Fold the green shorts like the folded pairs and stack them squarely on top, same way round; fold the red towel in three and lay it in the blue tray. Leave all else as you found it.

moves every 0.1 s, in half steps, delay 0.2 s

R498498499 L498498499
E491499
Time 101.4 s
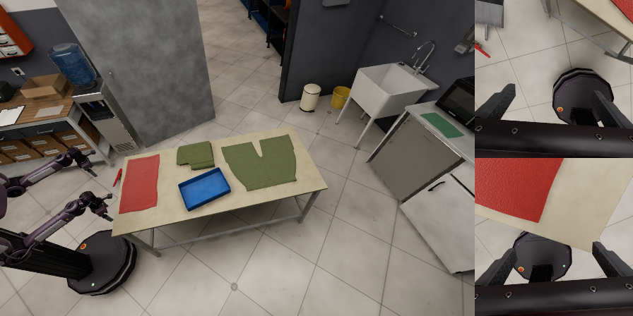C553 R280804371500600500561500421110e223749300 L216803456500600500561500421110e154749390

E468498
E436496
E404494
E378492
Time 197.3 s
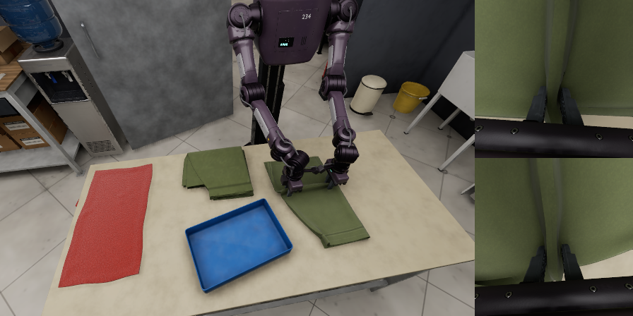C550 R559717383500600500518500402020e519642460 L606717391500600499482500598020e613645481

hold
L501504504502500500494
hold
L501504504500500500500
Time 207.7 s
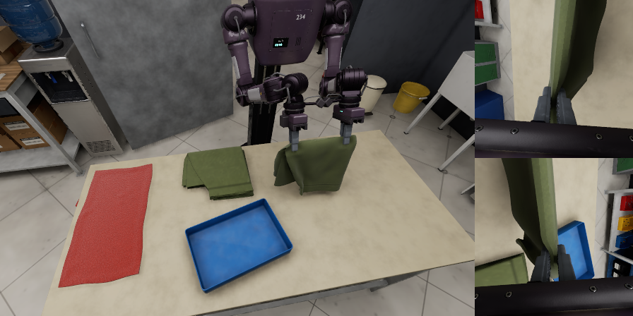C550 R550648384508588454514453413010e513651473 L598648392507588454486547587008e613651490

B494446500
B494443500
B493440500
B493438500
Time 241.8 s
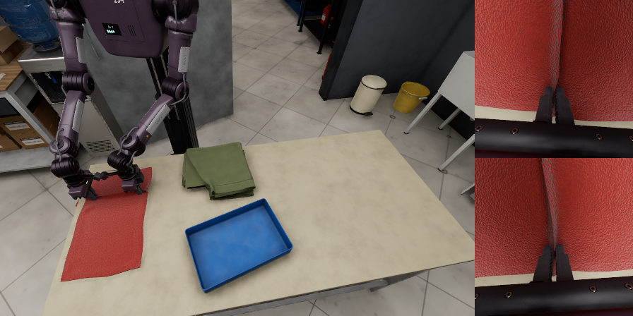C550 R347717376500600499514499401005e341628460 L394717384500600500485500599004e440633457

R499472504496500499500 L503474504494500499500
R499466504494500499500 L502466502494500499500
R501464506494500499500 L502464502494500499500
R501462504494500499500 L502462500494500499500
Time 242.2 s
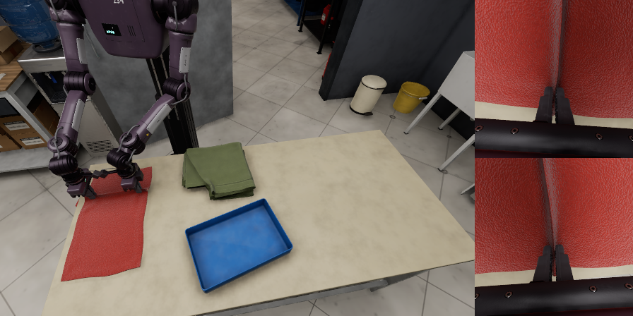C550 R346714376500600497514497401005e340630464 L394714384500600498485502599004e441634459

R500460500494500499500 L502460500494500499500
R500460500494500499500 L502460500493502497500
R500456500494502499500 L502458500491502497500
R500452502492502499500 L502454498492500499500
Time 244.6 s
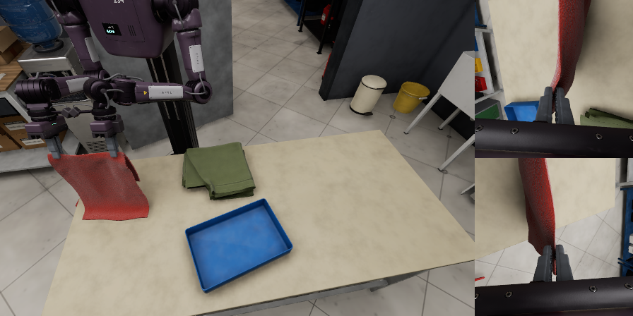C550 R351645376500589455501455411005e346636480 L399645376499589455498545589004e464633453

R510452500490506502500e486496486 L513452490490506500500
R512454500490508500500 L513454490490508500500
R512456502490506500500 L511456490490508500500
R511458502492506499500 L511458490490506500500
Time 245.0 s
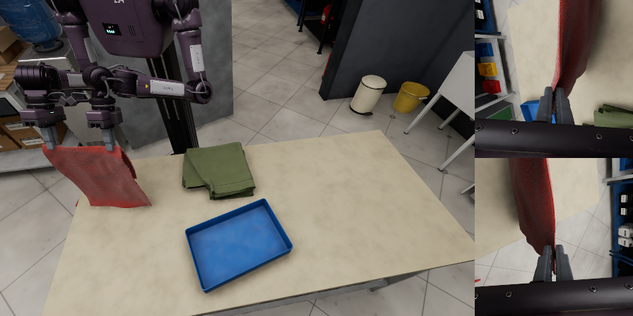C550 R353635376497586449497449414005e343636479 L401635374497586450503550586004e464632451

R511460502492506499500 L513458490490506500500e500496490
R511462502492506499500 L511462490492506499500e499496492
R511466502492506501500 L511466490492506499500e495498495
R508468501492506501500 L509468492492506499500e493500495
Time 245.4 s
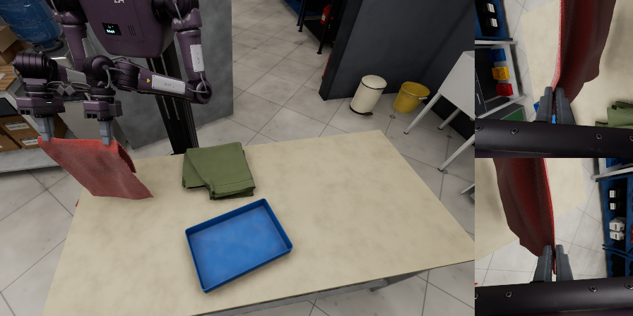C550 R356625375494582443492443418005e339635475 L404625371494582443507557582004e464631450

R508470501494506499500 L509470494492506501500e493500495
R509474503496504499500 L507474495494504501500e493498497
R505486503 L506484497e493498497
Le498498498
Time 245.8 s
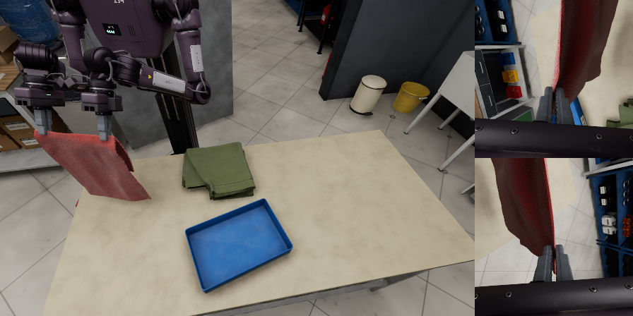C550 R358618375492579440489439422005e337633472 L406618369491579440511561579004e463632449

hold
R498498502498500500500
hold
hold
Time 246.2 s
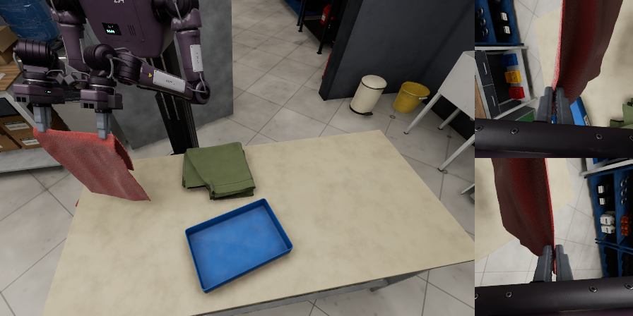C550 R358617375491579439488439422005e337633471 L406617368491579439511561578004e463631449

R501498504
hold
hold
hold
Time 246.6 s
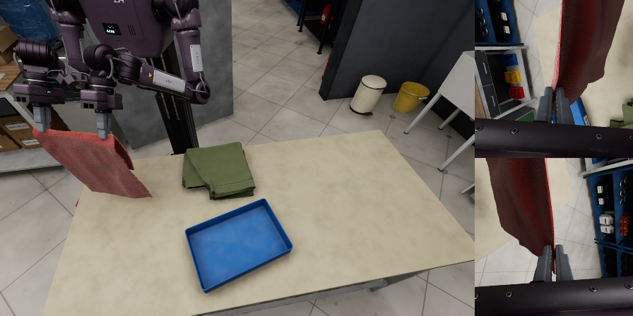C550 R358617375491579439489438422005e336633472 L406617368491579439511561578004e463631449

hold
hold
hold
hold
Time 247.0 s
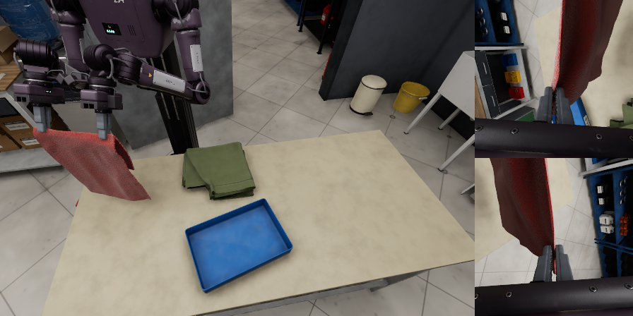C550 R358617375491579439489438422005e336633472 L406617368491579439511561578004e463631449

hold
hold
hold
hold
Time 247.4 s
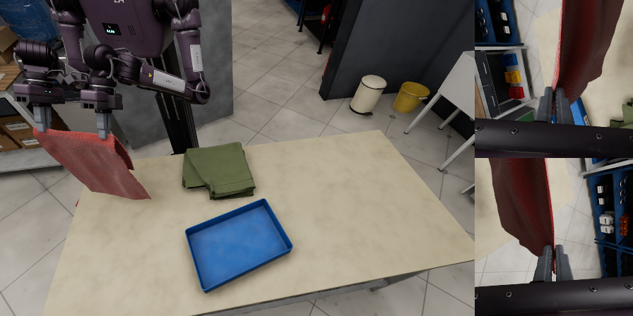C550 R358617375491579439489438422005e336633472 L406617368491579439511561578004e463631449

hold
hold
hold
hold
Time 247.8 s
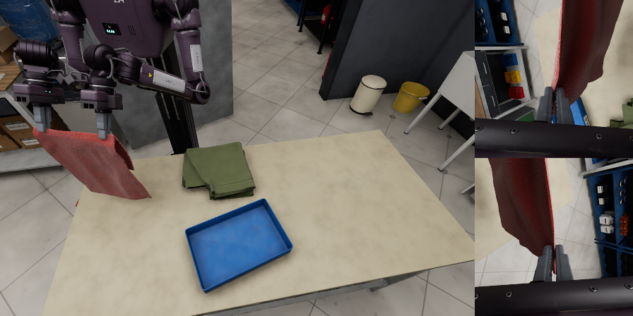C550 R358617375491579439489438422005e336633472 L406617368491579439511561578004e463631449

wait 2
B502502504
B508507514
B516513528
L507502495500502500500 B524520542
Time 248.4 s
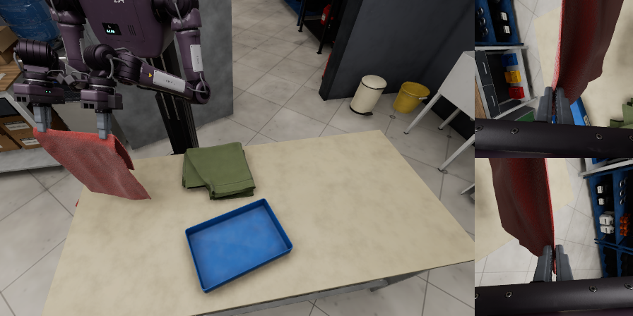C550 R359617375492579439489438422005e336633471 L407617368492579439510561578004e463631449

B531526553
B535531562
B538534568
B539535571
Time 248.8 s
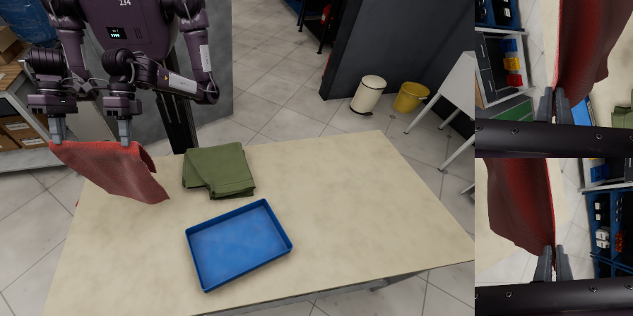C550 R387617356501579438500438421005e354633444 L435617356500579439500561579004e481632445

B539535572
B538534569
B535531563
B530527555
